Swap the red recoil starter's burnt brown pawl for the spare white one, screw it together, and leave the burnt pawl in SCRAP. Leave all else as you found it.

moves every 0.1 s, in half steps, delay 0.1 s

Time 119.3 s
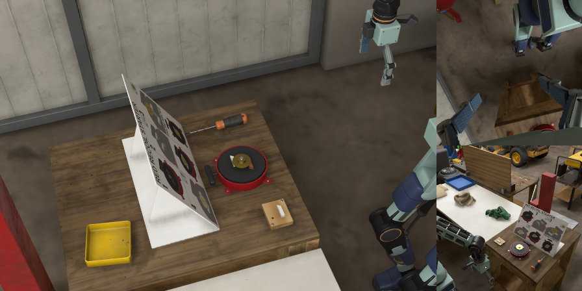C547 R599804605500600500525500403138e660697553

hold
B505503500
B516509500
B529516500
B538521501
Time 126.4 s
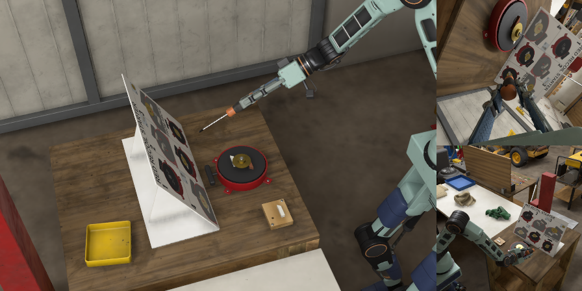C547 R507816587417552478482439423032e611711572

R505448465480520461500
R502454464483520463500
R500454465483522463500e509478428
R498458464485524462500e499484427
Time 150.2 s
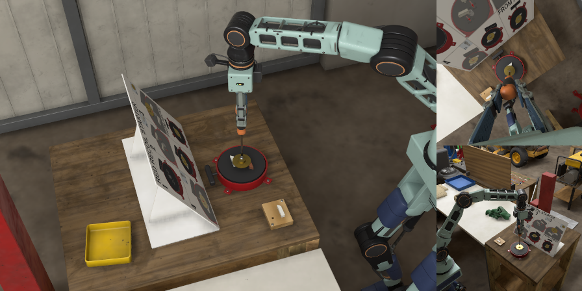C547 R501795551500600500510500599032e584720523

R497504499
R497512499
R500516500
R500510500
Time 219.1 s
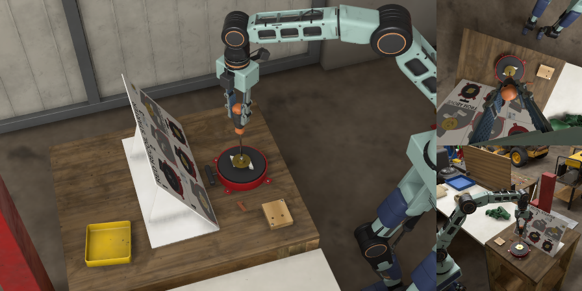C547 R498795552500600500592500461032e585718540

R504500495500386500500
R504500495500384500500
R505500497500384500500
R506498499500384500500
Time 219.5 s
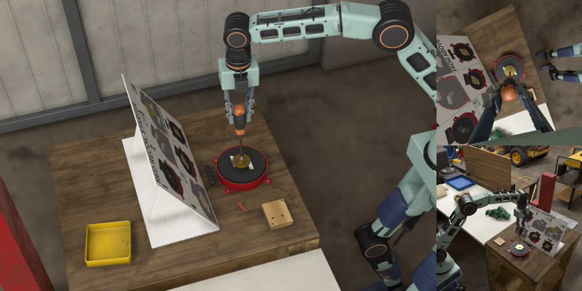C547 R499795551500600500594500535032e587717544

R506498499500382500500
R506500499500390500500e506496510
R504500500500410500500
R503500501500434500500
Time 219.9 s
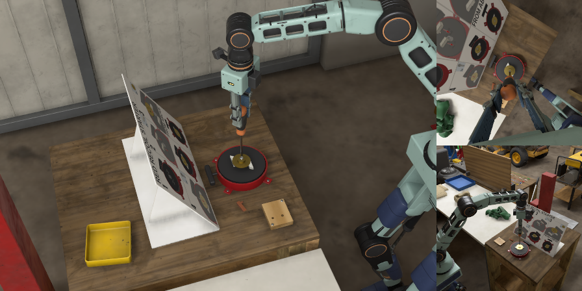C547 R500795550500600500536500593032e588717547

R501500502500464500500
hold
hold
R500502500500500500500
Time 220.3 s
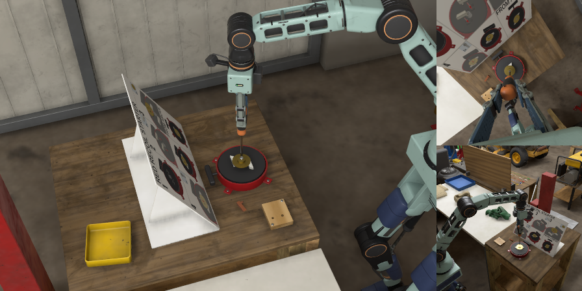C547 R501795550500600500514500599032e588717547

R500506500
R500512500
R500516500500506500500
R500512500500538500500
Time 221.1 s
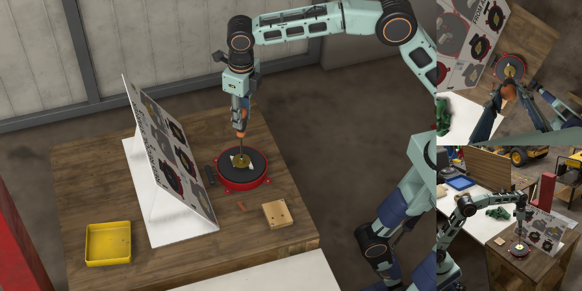C547 R500797550500600500566500575032e587717544

R494508501500614500500
R495508503499614498500
R495508503500614500500
R498508504500614500500
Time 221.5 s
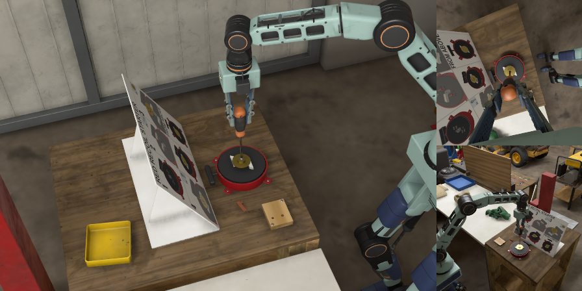C547 R499797551500600500599500488032e586718541

R498508504500614500500
R499508505500614500500
R500508504500614500500
R500508504500616500500
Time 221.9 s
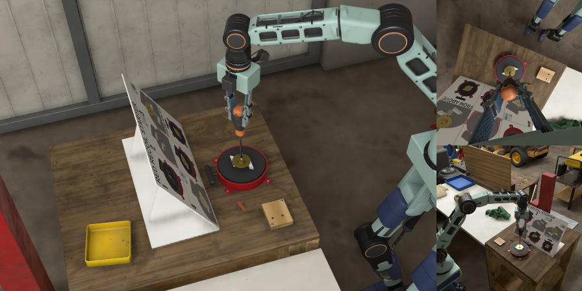C547 R499797552500600500564500423032e585718537

R502508503499612498500
R504508502499614498500
R505508501500614500500
R504508500502616499500
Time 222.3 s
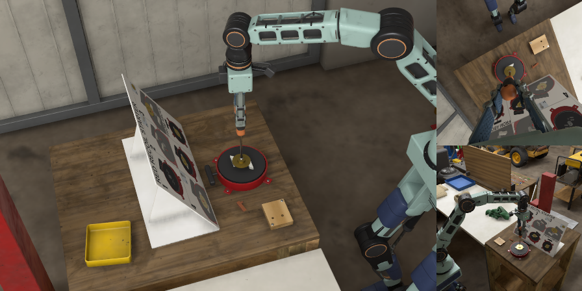C547 R499797553499600500485500401032e585718533

R504508500501616497500
R506508499499616498500
R508508498500616500500
R506508494499614498500
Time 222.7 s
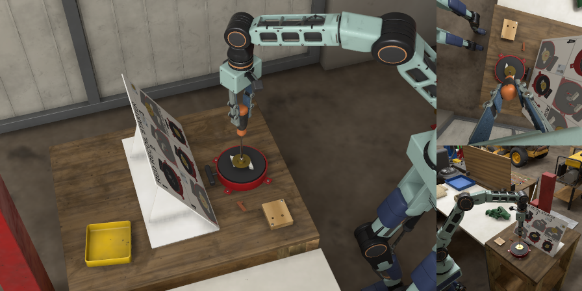C547 R501797554499600500414499448032e586718529

R503508494499614498500
R503508494499616498500e491510468
R502508492499612498500
R501508490499616498500
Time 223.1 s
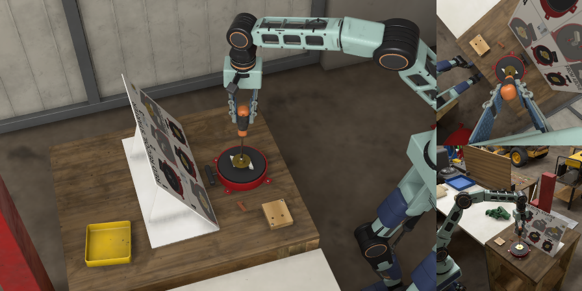C547 R501797553499600500405499531032e585719523

R499508491499614498500
R498508492499614498500
R498508492499610498500
R498508492499604498500
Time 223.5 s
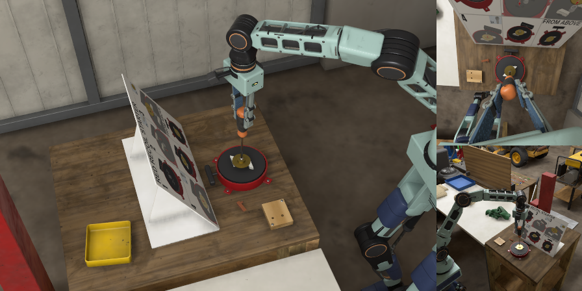C547 R501797551499600501461499592032e583722518

R497506495499590498500
R497498495499554498500
R501488497499514498500
R503486498497466499500
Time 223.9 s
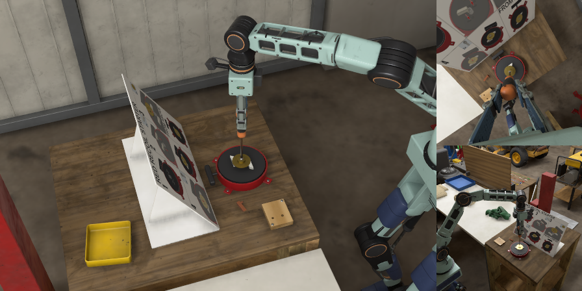C547 R500797551500600501512499599032e582723515

R504492502497430499500
R503498505498408501500
R503500505500396500500
R501498506501392502500
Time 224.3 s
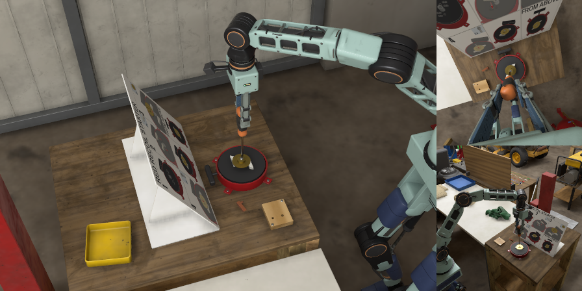C547 R501795551500600500458500591032e584721520

R500500507498392501500
R500500504498392501500
R499498505500392500500
R499498505501388502500
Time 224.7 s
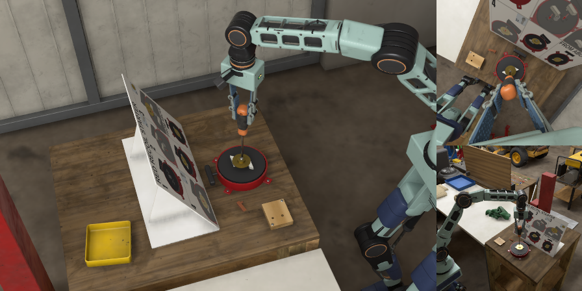C547 R501795552500600500405500531032e585719525

R496500505500388500500
R496500505500390500500
R495500503500390500500e497500515
R496498500498390501500
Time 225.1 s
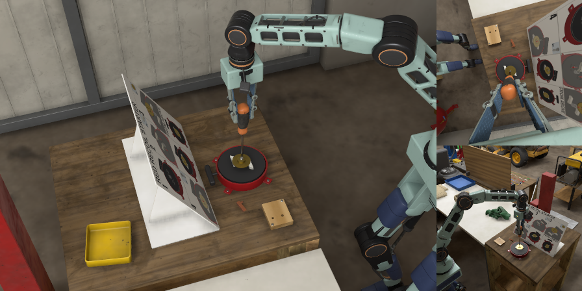C547 R500795553500600500414500450032e585718530

R495500499500392500500
R495500499500392500500
R495500499500392500500
R495498499500390500500
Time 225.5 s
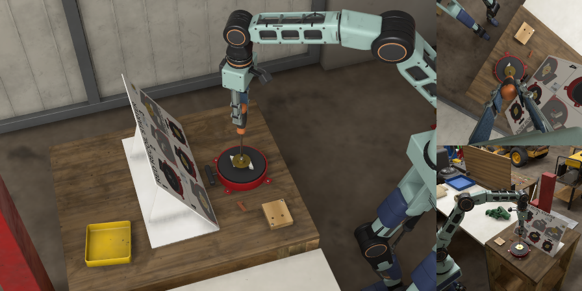C547 R499795553500600500479500402032e585718534

R495498496500390500500
R497500495500392500500
R499500494500390500500
R501500495500390500500
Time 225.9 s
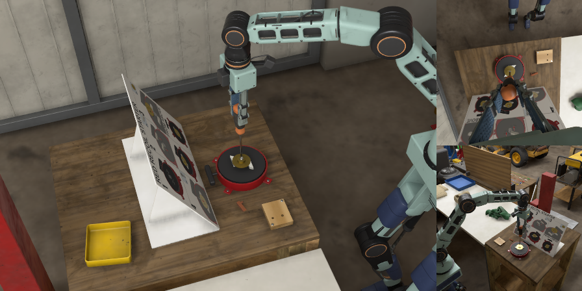C547 R498795552500600500559500419032e585718538

R501500495500394500500
R501500497500412500500
R501498497498438501500
R501498497498468501500
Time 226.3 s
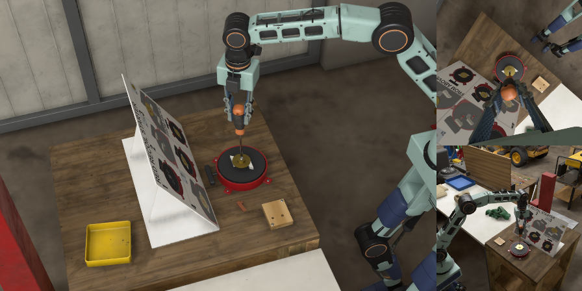C547 R499795551500600500598500481032e586718541

R500500500500490500500
hold
hold
R500498500500500500500
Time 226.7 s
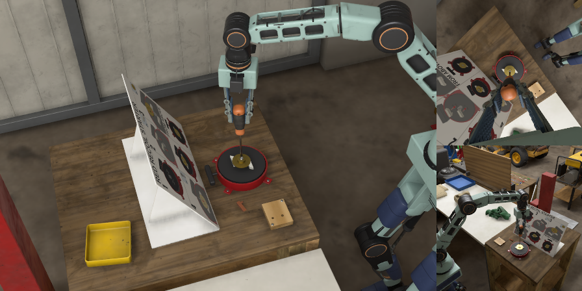C547 R498795551500600500599500486032e586718541

hold
R500500500
R503502501
R504506502
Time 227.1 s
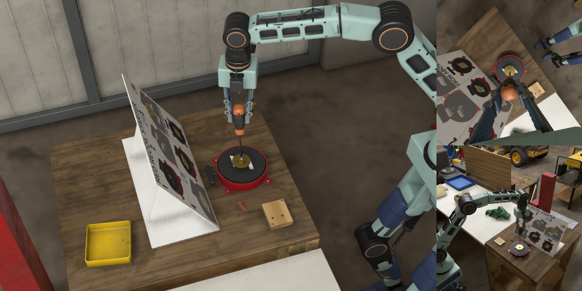C547 R499795551500600500599500486032e586718541

R501510502
R500514500500506500500
R500512500500536500500
R499506503500570500500
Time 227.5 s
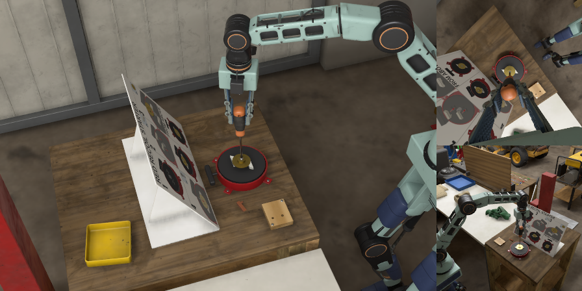C547 R499797551500600500598500481032e586717540

R499508503499594498500
R500508504499606498500
R502508503502610499500
R502508503501612497500
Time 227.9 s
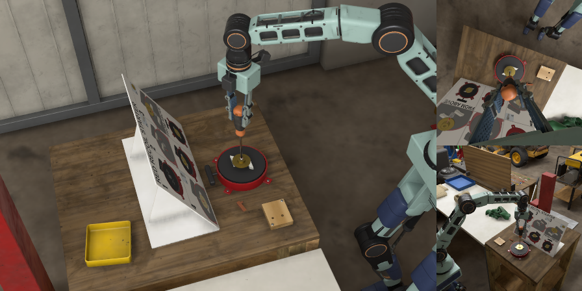C547 R499797552499600500562500421032e586718537

R502508503499612498500
R504508502499610498500
R505508501502612499500e497502471
R504508500501612497500
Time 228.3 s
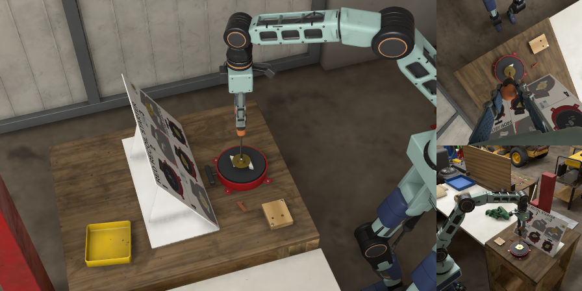C547 R499797553499600500484499401032e585718533

R504508500501612497500
R504508500499608498500
R504508500500590500500
R503508498501564497500
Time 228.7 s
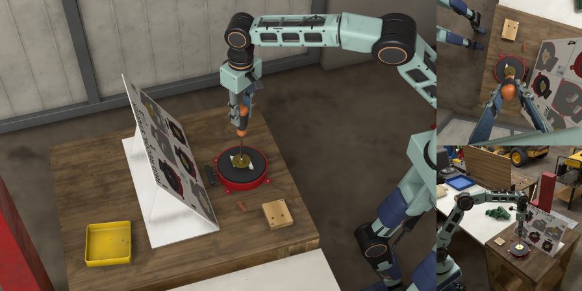C547 R500797553499600500415499448032e585718529

R502508499499546498500
R502508499499534498500
R502508499499524498500
R502508499501518497500
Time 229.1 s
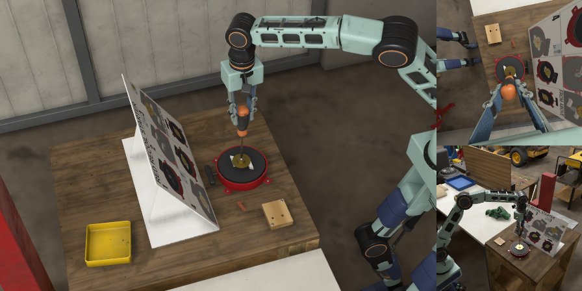C547 R501797553499600500405499468032e585718528

hold
hold
R501508502499506498500
hold
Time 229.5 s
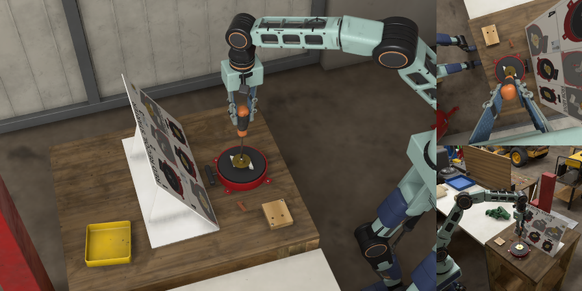C547 R501797553499600500404499472032e585718527

R500506500
R502492499
R503478505499502503500
R513472530494486522500
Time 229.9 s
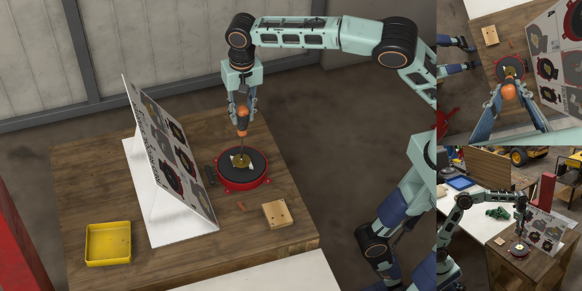C547 R501797553500600500404500473032e586718527

R522470557491470544500
R526494568494460557500
R520518567497458558500
R515528558501462553500
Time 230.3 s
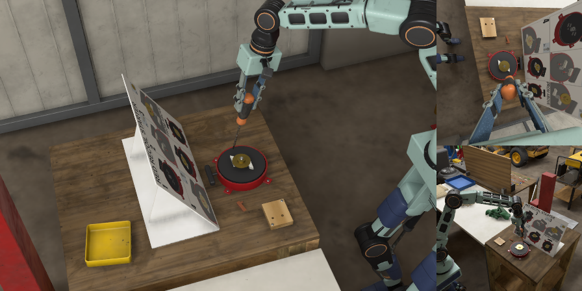C547 R505795566463593490422464449032e607704537

R511530551506470545500
R509534543507474540500
R507536540508474537500
R504538542511476538500
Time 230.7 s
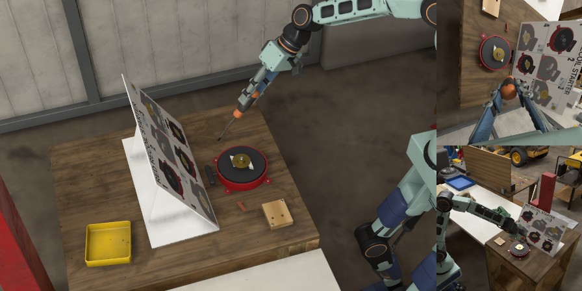C547 R507801575441579485445447435032e613703545

R501544541512478540500
R499546538512478540500
R497552539514480540500
R494560541520480542500
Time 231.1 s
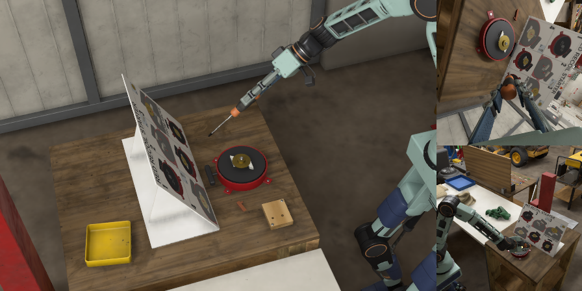C547 R508811584424561479474442423032e607708557

R487566542523480547500
R484576544529480553500
R481586546535482556500
R477588544545486557500
